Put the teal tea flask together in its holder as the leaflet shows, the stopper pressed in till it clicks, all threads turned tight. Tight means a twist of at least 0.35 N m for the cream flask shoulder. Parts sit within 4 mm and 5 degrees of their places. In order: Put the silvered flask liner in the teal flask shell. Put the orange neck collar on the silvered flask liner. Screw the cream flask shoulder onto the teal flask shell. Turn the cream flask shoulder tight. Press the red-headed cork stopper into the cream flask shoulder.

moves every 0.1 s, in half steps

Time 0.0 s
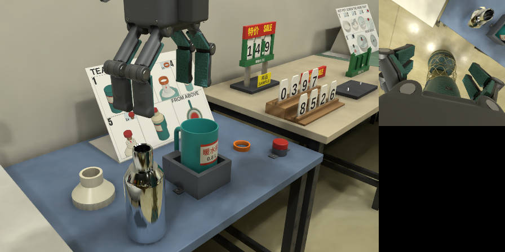C525 R496538354499600501553500585112e593459420

hold
R495508513
R488518534
R482532559
R476542579e491526547
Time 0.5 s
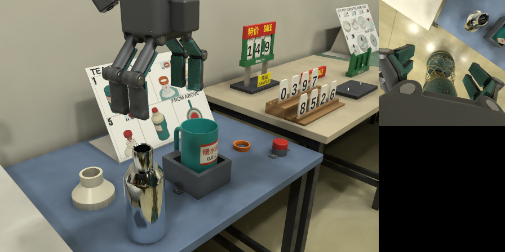C525 R493543363500600500553500585112e592461424

R471548588e488532553
R470550592e490532551
R471550590e491530547
R471548590e490532545
R470550592
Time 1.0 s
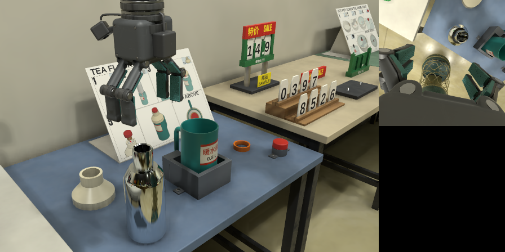C525 R485556388500600500553500585112e589469438

R470550592500500500500
R476550579
R483552558e487528530
R488546534e487522522
R494536515e489514510
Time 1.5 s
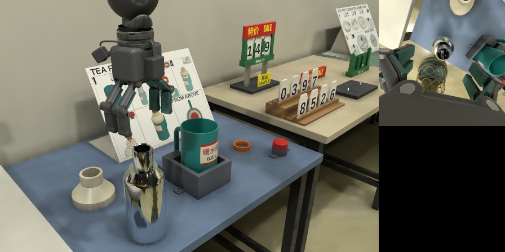C525 R479570404500600499553500585112e586478447

R499524504
R500516498
R500508498
hold
hold
hold
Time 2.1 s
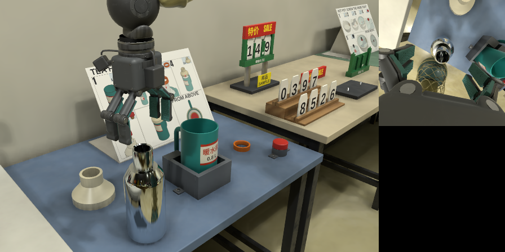C525 R480573404500600500553500585112e585479447

hold
R500518500
R500538500
R500550502e484516507
R500550502e484518509
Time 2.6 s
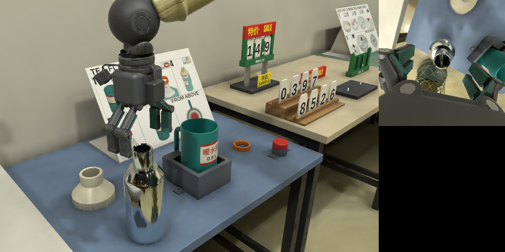C525 R479581405500600500553500585112e583480448

R500540500e486514507
R500528500
R500516500
R500510500
R500504500
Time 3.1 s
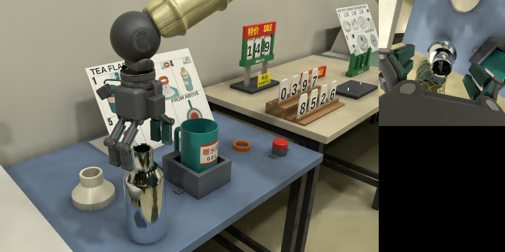C525 R479587405500600500553500585112e580483449

hold
hold
R500500498500500500460
R500500498500500500460
R500500500500500500460
R500500500500500500460
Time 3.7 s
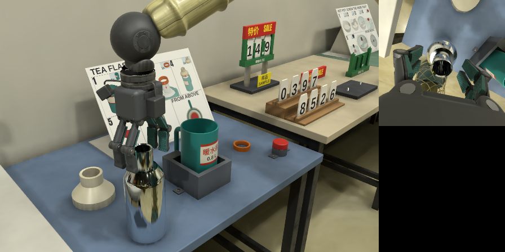C525 R479587405500600500553500585075e580483449

R500500500500500500460
R500500500500500500460
R500500500500500500460
R500500500500500500490
R500500500500500500490
R500500498500500500490
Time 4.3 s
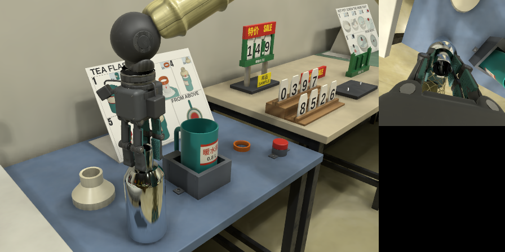C525 R479587405500600500553500585039e580483449

hold
hold
hold
R500474500
R500446500e517486498
R500414500e526478494
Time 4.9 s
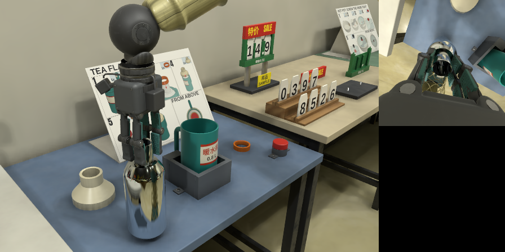C525 R479582405500600500553500585039e582481448

R501396502e533474491
R509392516e544474498
R521398534e552478508
R534414557e562486523
R541426573e567492530
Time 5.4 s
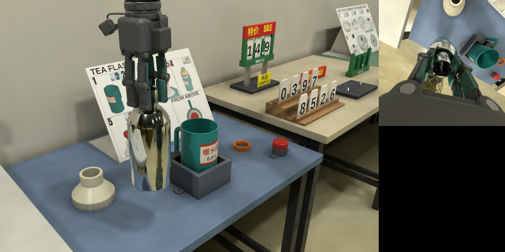C525 R484556412500600500553500585039e595475450

R545432578e568498532
R545434578e567500530
R547438581e567502528
R548444585e565506529
R551460590e566512534
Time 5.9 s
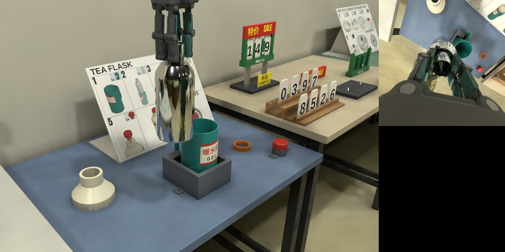C525 R496539434500600500553500585039e613476458

R552476594e564518535
R549490587e558522534
R544500574e549520530
R529510550e532516522
R514520526e515512514
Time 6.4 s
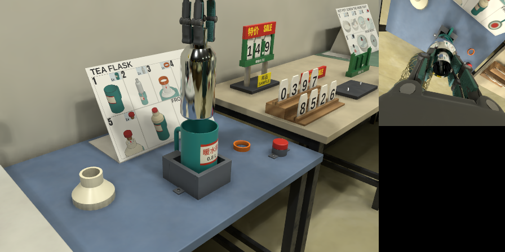C525 R508537455500600499553501585039e627481467

R504520509e504508507
R501514502e501504504
Re500502502
R500500498
hold
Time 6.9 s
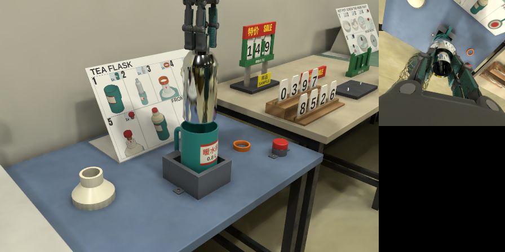C525 R509541456500600500553500585039e628482468

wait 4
R499496496
hold
hold
hold
R500510500
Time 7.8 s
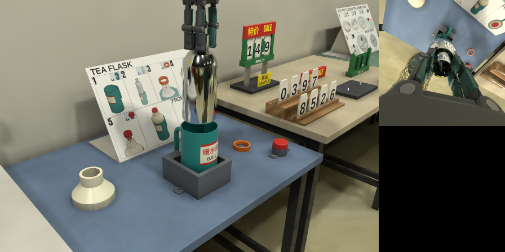C525 R509541456500600500553500585039e628482468

R500526498
R500536498
R500542498e497514512
R500558498e496520518
R500574500e494522519
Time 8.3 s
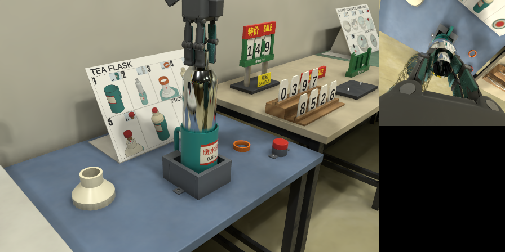C525 R509552456500600500553500585039e627485471

R500582498e492522519
R500582498e490522518
R502584499e488522518
R502582500e486522515
R500570500e487520513
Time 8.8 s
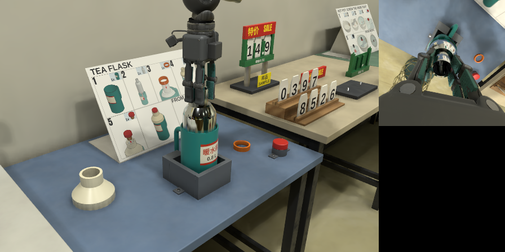C525 R509575456500600500553500585039e624491476

R500554498e488516509
R500536498e490510506
R500524498e493508504
R500512498
R500506498
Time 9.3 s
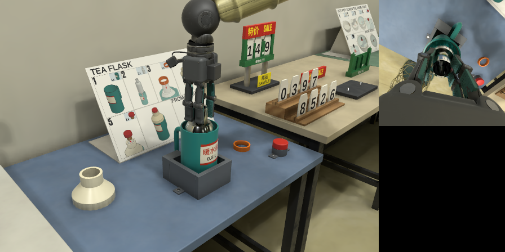C525 R509586456500600500553500585039e622494477

R500502498
hold
hold
R500498500
hold
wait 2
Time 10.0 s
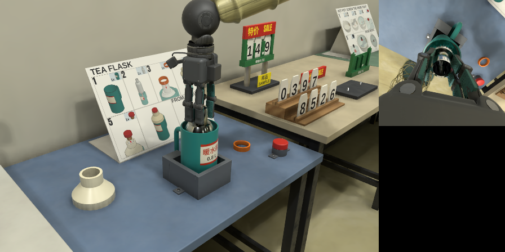C525 R509586456500600500553500585039e621494477

R500500498500500500515
hold
hold
hold
hold
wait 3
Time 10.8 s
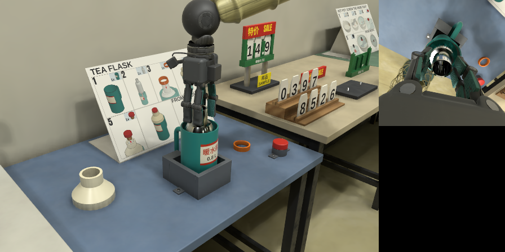C525 R509586456500600500553500585054e621494477

R500478500
R501454502
R509432512e526486494
R520428527500500500524e539492499
R539452554e557506511
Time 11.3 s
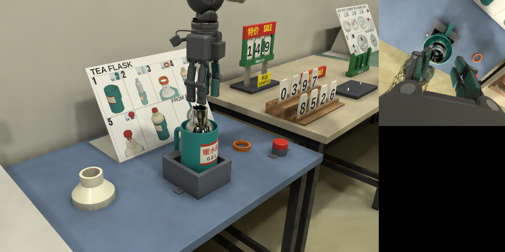C525 R512572460500600500553500585060e627492476

R557484575e569524522
R563514582e569536528
R560532580e563540529
R554552570e553544529
R547566562e543546526
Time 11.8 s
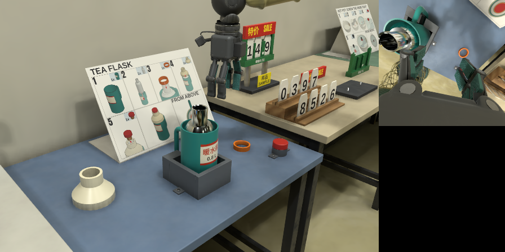C525 R528580481500600499553501585078e645501484

R544576557e537546525
R542578557e535546525
R543578555e534548522
R541578553e532548520
R541580553e532550520
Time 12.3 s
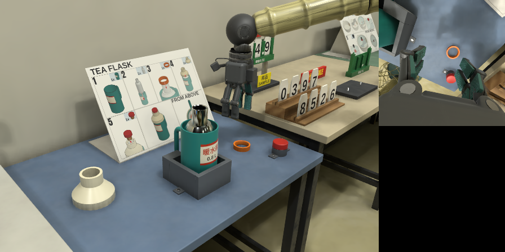C525 R538599495500600499553501585078e654514490

R539578552e529544517
R530570540e520536513
R519560523e508528510
R510544511e503518507
R505532503e497512505
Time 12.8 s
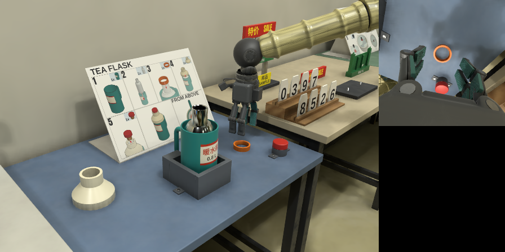C525 R545618504500600499553501585078e659523494

R502520500
R498512500
hold
hold
R500498498
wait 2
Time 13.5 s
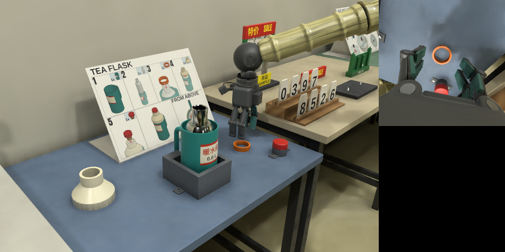C525 R545620504500600500553500585078e658524494

R500516500
R500534500
R500542498
R499540498502500500500
R500532498e490514506
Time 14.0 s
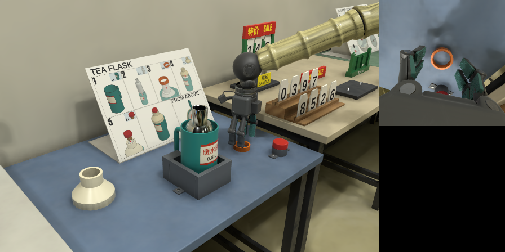C525 R545627504500600500553500585078e655526495

R500522500
R500514500
R500508498
R500504498
hold
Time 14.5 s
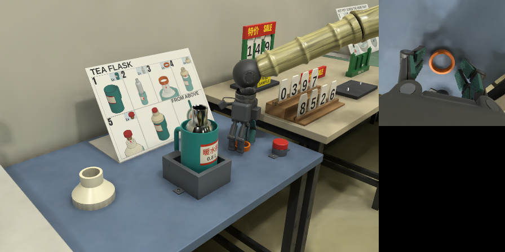C525 R545632504500600500553500585078e655527496

R500500500500500500470
hold
hold
hold
hold
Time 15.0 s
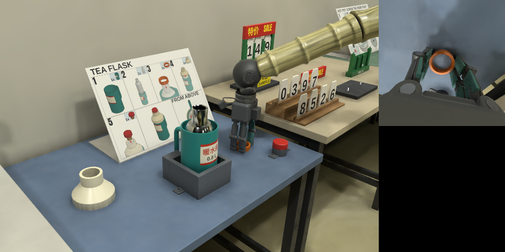C525 R545632505500600500553500585052e655527496

hold
R499498498500500500495
hold
hold
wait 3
R500478500
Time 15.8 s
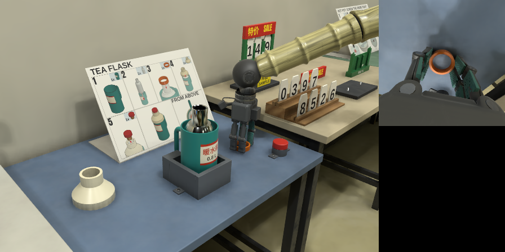C525 R545632504500600500553500585052e655527496

R499454498
R494428490e512480491
R486412480e507470487
R473410465e489462485
R463418448e473456485
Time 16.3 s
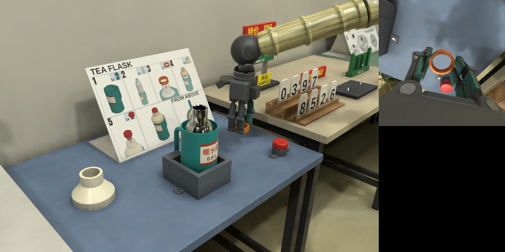C525 R541612499500600500553500585052e656521493

R456424441e465452484
R454424440e463452481
R454424440e464454479
R456424441e462454477
R454424440e462454477
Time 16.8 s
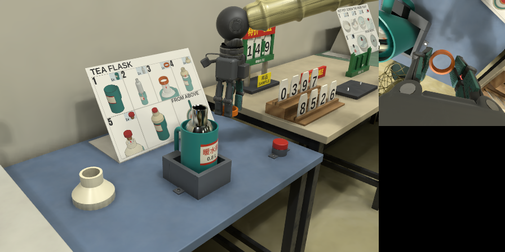C525 R529591483500600501553500585052e647508487

R454424440e461454474
R456424441e461454473
R455426438e459456472
R453434436e453458471
R450446433e450460470
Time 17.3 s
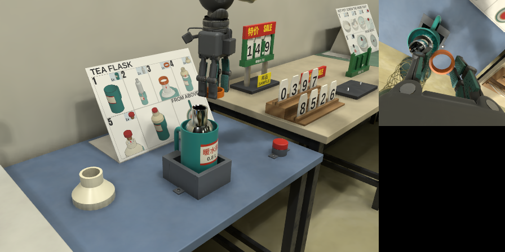C525 R517572466500600501553499585052e635495480

R453468436e449470474
R460494443
R474512463
R486520482
R496518493
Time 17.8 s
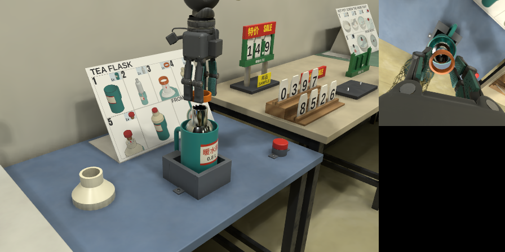C525 R509572456500600500553500585052e625490475

R499514498
hold
hold
hold
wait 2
R500512500
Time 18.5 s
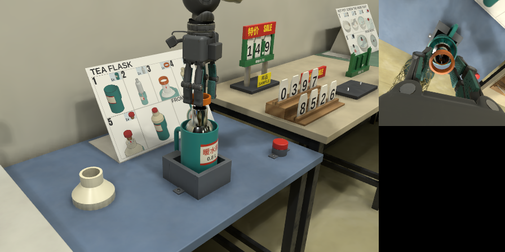C525 R509573456500600500553500585052e624490475

R500524500
R500532500e494514509
R500532498
R500536498
R500540498
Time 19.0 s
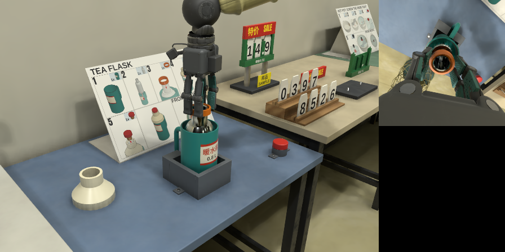C525 R509582456500600500553500585052e623493476

R500534498
R500524500
R500516500e496510507
R500512500
R500506500
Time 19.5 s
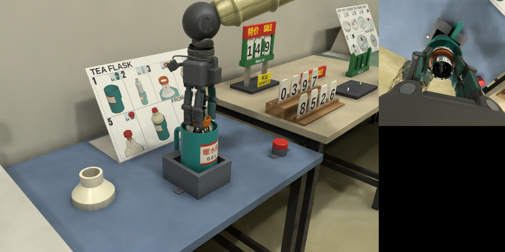C525 R509588456500600500553500585052e621495478

hold
hold
R500502500500500500518
R500500500
hold
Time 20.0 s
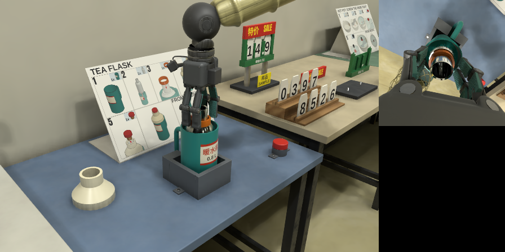C525 R509588456500600500553500585070e621495478

hold
hold
hold
R500476500
R499452498500498500500
R489428495500492500500e503484488
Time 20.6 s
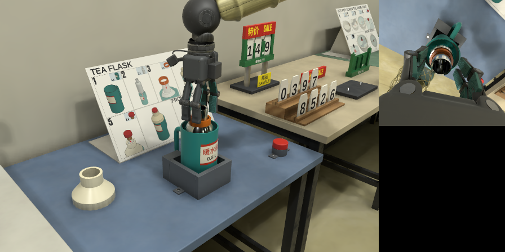C525 R509583456500600500553500585070e622493477

R473422492500482500508e488488489
R442448483498458500500e451500491
R416486474499436498500e417516493
R402520473500426500500e400530495
R404536473500424500500e402538498
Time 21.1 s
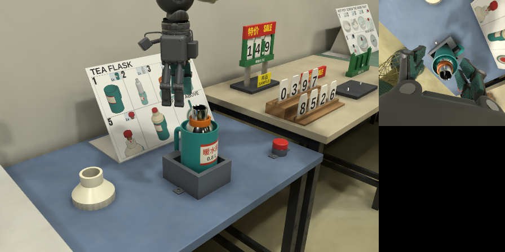C525 R495572452501600500519500598078e608495474

R410542473500424502500e404544496
R408548472500424502500e409548495
R408550472500424502500e410552491
R408550472500424502500e411552487
R410548473500424502500e411554484
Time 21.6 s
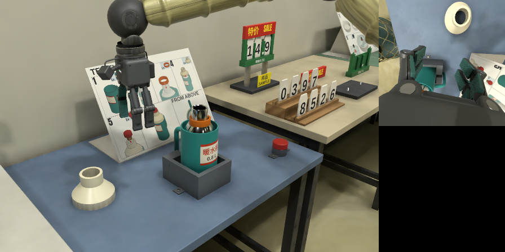C525 R468585444501600500444501583078e582508472

R410548473500424502500e414556480
R410550473499424504500e417560477
R414550474499428504500e420558471
R431552480501442502500e436552475
R450552484501458502500
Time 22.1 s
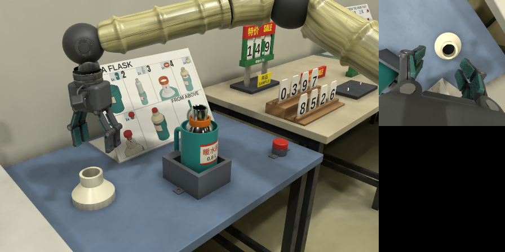C525 R447596438501600499407501536078e560523465

R473544492500476502500
R490532498
R498520500501498502500
R500514500
hold
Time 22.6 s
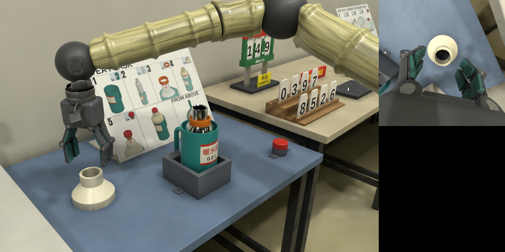C525 R442606437500600500402500521078e556527463

R500502500
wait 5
R500500500
hold
hold
R500516500
R500534502e496522507
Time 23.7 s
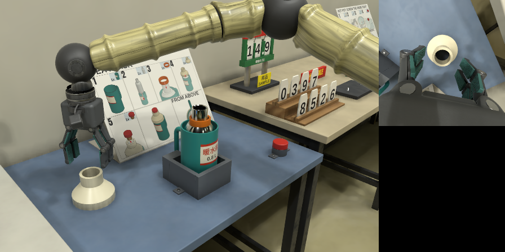C525 R442607437500600500402500521078e556528464

R500546502
R500544502
R498532500
R499522498
R500516500
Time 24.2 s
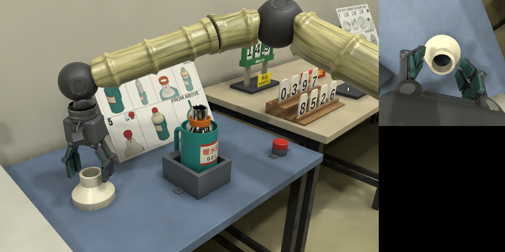C525 R441617437500600500402500521078e554533464

R500510500
R500504500
hold
R500498500500500500460
R500498500500500500460
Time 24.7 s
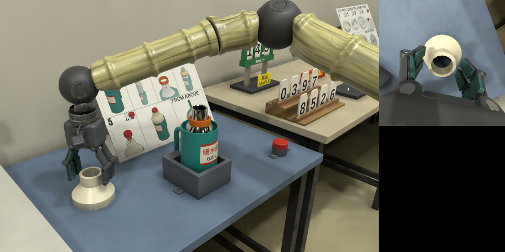C525 R441619437500600500402500521077e554533465

R500498500500500500460
R500500500500500500460
R500500500500500500490
R500500498500500500490
R500500498500500500490
hold
R500500500
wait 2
R500478500
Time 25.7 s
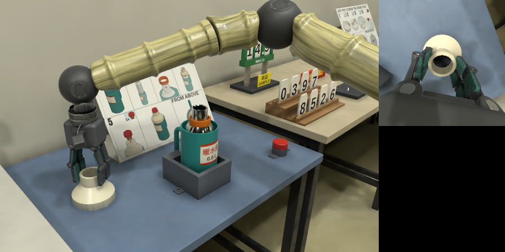C525 R441619437500600500402500521053e554533464

R502454500e510484502
R510426502500492500500e519472505
R521412505500480500500e529464509
R539408509498462500500
R556414515498448500500
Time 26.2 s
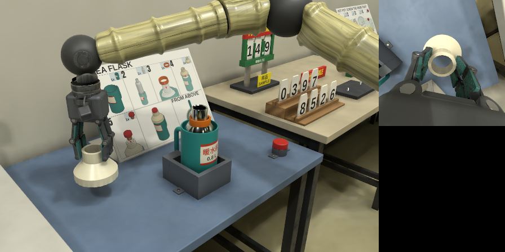C525 R446600439500600500400500506053e561525467

R565420519500442500500
R570420518500438500500e566474536
R570420518500436498500e568482536
R569420520500438498500e565484531
R568422518499438498500e565486529
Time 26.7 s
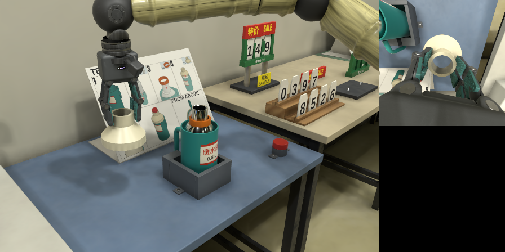C525 R464579444499600500413500451053e579518476

R568420518499438498500
R572424519500436498500
R577430520500434500500e569494528
R585442522498434500500e574506534
R593460526499434498500e580512535
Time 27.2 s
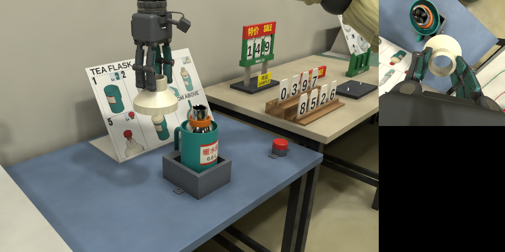C525 R485559449499600500455500411053e598516484

R598476527500434498500e586518534
R598488527500436498500e588526535
R587500524499446498500
R572506519499456498500
R547514511499470498500
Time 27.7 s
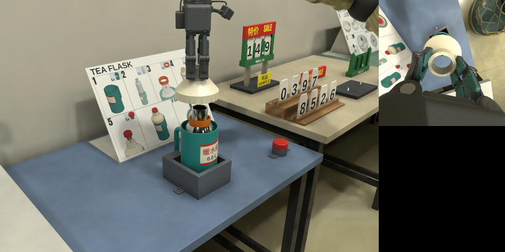C525 R509557456499600500507500400053e620522493

R523520505500484498500
R508520502
R502514500
R502506499
R500502498
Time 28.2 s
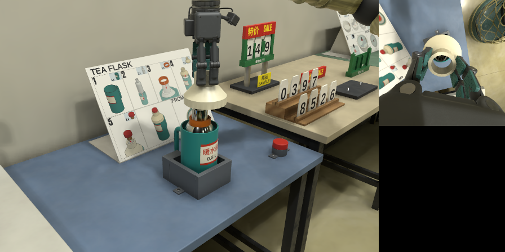C525 R512561457500600500514500401053e623524494

hold
hold
hold
R490504500
R480512497
R482520498
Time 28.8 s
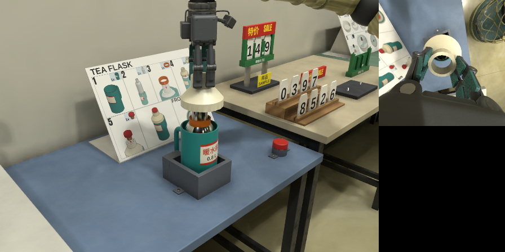C525 R509563456501600500514500401053e621524494

R492526498e495516505
R499532498500498502500
R500540498
R500544500
R500542500
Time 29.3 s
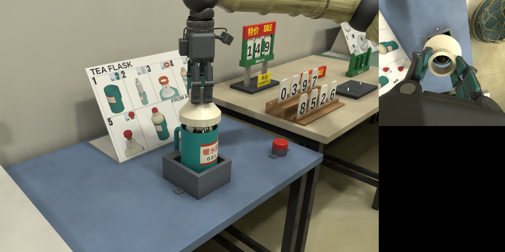C525 R509573456500600500515500401053e621528495

R500536498
R500528498
R500516498
R500510500
hold
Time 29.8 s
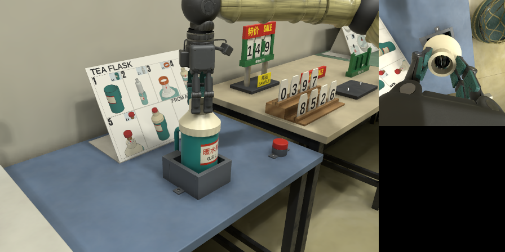C525 R509578456500600500515500401053e621530496

hold
hold
R500502500498526500500e500504502
R500502500500556500500
R500502500498582500500e501490496
R500502500499598498500
